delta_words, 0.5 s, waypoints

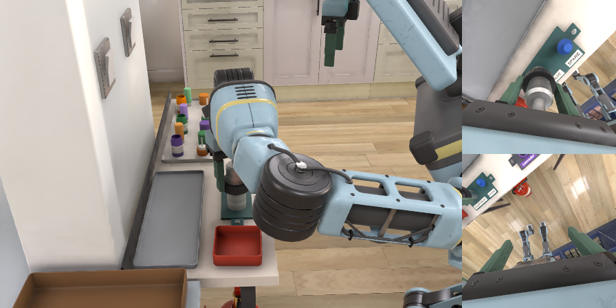R 220 346 1061, 0 100 0, 34 0 94, 110. L -7 548 854, -1 100 0, 91 1 42, 60. Base. Camera 1477, -2 49 87, 100 3 0

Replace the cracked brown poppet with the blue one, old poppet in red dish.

R right 0 L right 3 up 1 away 2 ccw 48 close 10 B500500500
